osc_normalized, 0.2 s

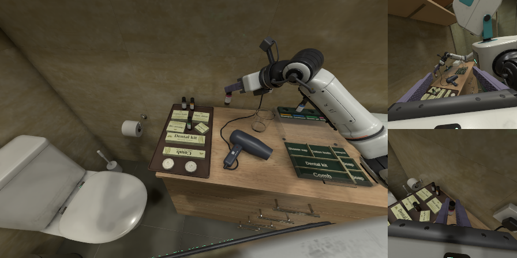R 605 -244 200, 74 26 -61, 33 -94 0, 19. L 249 255 383, 18 -98 -7, -98 -17 -9, 128. Base. Camera 148 -14 489, 66 -11 -74, -17 -99 0

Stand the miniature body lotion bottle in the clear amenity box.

[-0.135, -0.300, 0.025, 0.001, 0.003, -0.047, 0.75, 0.000, 0.000, 0.000, 0.000, 0.000, 0.000, -1.00, 0.000, 0.000, 0.000]
